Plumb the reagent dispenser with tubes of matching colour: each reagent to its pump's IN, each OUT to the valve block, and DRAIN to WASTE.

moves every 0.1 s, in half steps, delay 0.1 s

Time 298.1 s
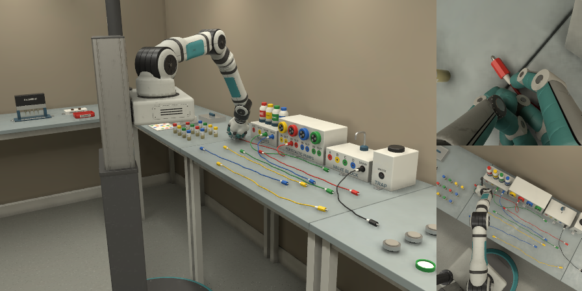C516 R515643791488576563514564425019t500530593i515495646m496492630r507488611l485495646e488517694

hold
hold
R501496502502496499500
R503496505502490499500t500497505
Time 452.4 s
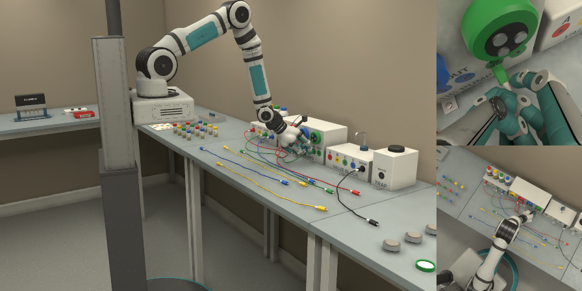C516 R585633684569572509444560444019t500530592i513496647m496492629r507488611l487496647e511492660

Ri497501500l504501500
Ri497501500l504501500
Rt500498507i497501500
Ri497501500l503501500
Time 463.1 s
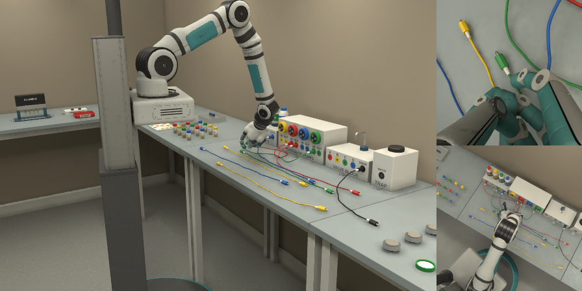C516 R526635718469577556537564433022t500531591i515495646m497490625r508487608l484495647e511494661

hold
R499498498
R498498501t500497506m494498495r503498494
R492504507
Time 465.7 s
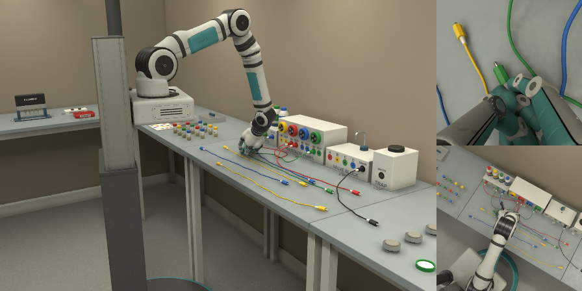C516 R523642723469577556537564433020t500530591i509497648m496491629r507487611l491497648e511500666

Rt500498508i495501498l506500497
Rl506501497
R499496498t500498508l504500498
R499494498
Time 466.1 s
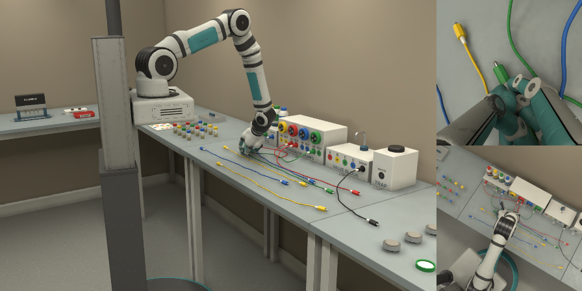C516 R523642723469577556537564433020t500530592i509497648m496491629r507487611l491497648e511499666

R499492498
R496490498
R499488498
R499488498
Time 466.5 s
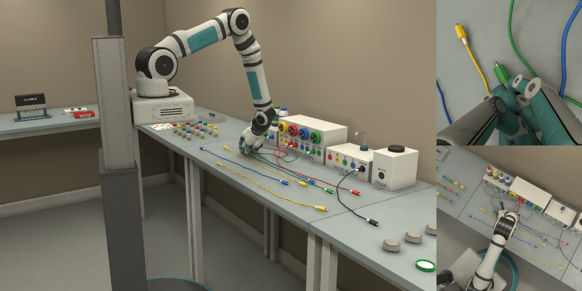C516 R523641723469577556537564433020t500530593i509497648m496491629r507487611l491497648e510498666

R499488498
R499492498
hold
hold
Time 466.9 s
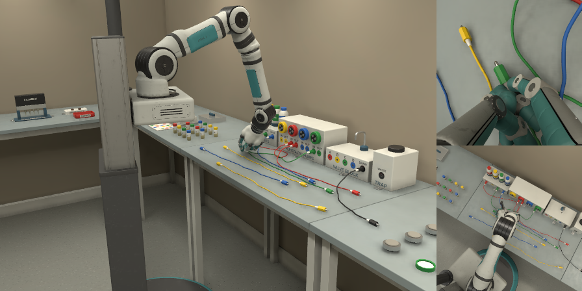C516 R523639723469577556537564433020t500530593i509497648m496491629r507487611l491497648e510497665

R487498494
R474498488500502500500
R465498484
R466498485502502499500
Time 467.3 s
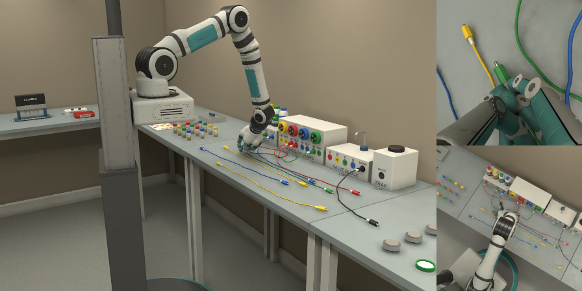C516 R519639721469577556537564433020t500530593i509497648m496491629r507487611l491497648e509495666

R475504489
R487510494
R495508496
hold
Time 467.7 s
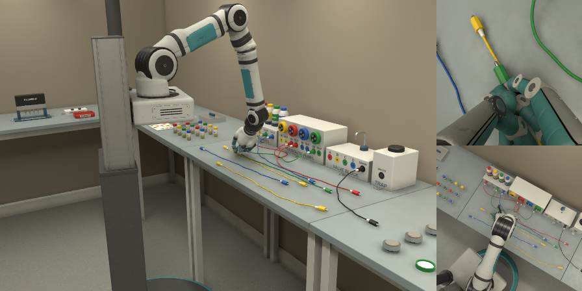C516 R515641720470576557536564433020t500530593i509497648m496491629r507487611l491497648e509496666

hold
Ri503499501l497499501
Rt500497505r504499494
hold
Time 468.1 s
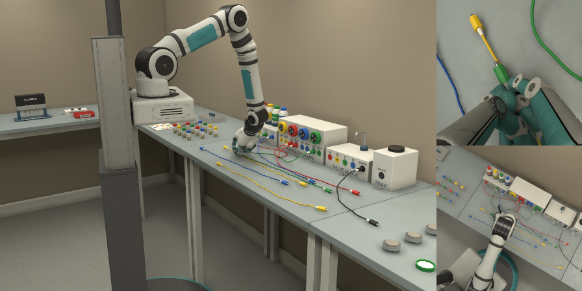C516 R516641720470576557536564433020t500530592i511497648m496491629r507487611l489496649e509496666

Ri503499500l498499500
Ri503499500l497499500
hold
Rt500498507i503499500l497499500
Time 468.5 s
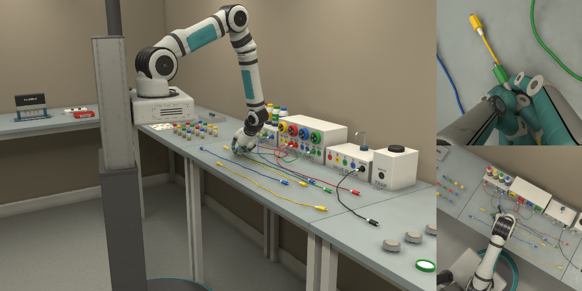C516 R516641720470576557536564433020t500530592i513496648m496491629r507487611l487496649e509496666

Rt500498508
hold
Ri500500499l500500499
Rt500498507i499500499
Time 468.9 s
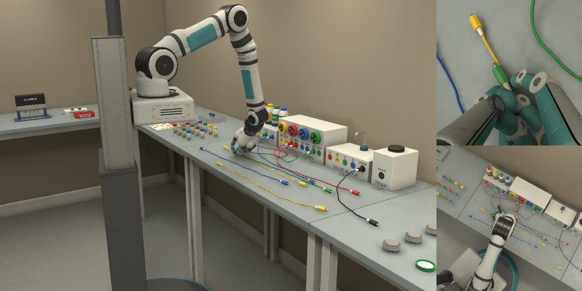C516 R516641720470576557536564433020t500530592i515495648m496491629r507487611l485495648e509496666

Rt500497506
Rt500497506i499500499m495496494r504498493l501501499
R497502499
R495506499
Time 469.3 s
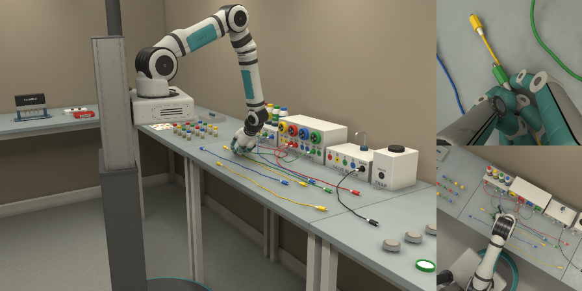C516 R515641720470576557536564433020t500530592i514496647m496491629r507487611l486496647e509496666

Rt500498507
hold
R499498498t500498508
hold
Rt500498507i496501500l504501500
hold
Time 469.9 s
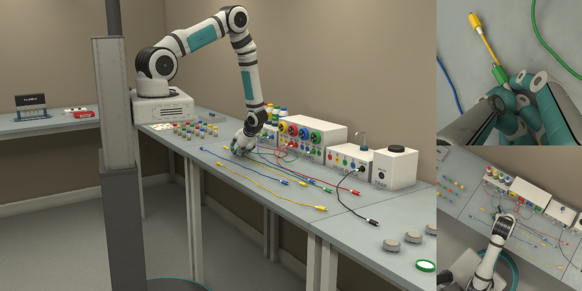C516 R515642720470576557536564433020t500530593i513496647m496491630r507487611l487496647e509497667

Rt500497506
Rt500497505i496501499l504501499
Rl504501499
hold
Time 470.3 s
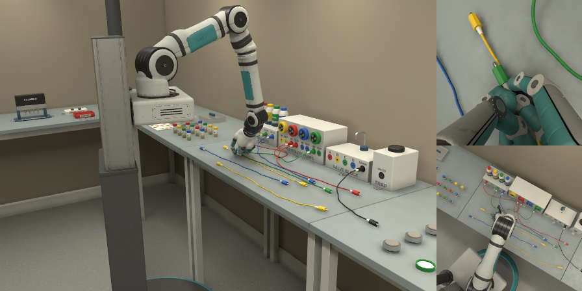C516 R515642720470576557536564433020t500530592i510497647m496491630r507487611l490497647e509497667

Rt500498507i496501500
Rl504500499
Rt500498508l505500499
Ri494502497l506500498
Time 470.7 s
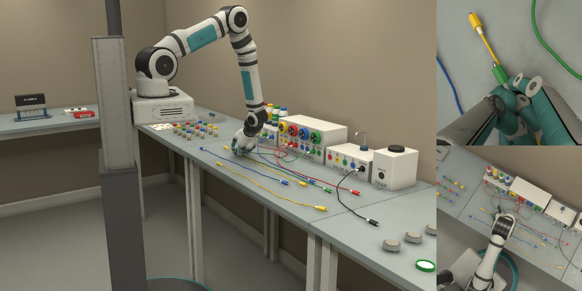C516 R515642720470576557536564433020t500530593i510497649m496491629r507487611l490497648e509497667

Rt500498507l508501496
hold
hold
hold
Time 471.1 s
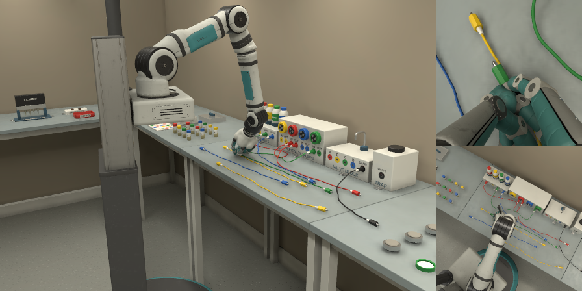C516 R515642720470576557536564433020t500530593i510498648m496491630r507487612l491497648e509497667

R499496498t500497505i498499499l500500499
R499494498t500497506i499498499
R499492498l499500499
R499490498i498498499l502500498
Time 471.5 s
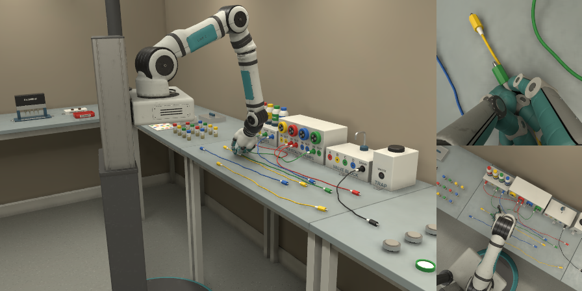C516 R515641720470576557536564433020t500530592i510497648m496491630r507487611l490497648e509496666

R499488498t500498507i496499497l505501497
R498480497t500498507i495500497l507501497
R498474497
R499480498
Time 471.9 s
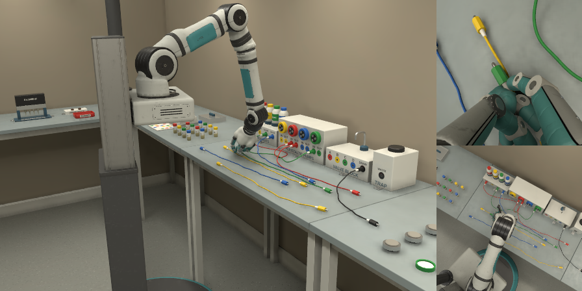C516 R515638720470577557536564433020t500530593i510496647m496491630r507487611l491497647e508493666

Rt500498506i496503499l503501499
Rt500497505i497504499l505501498
Ri497505499
Rt500497506i495504498l506500498
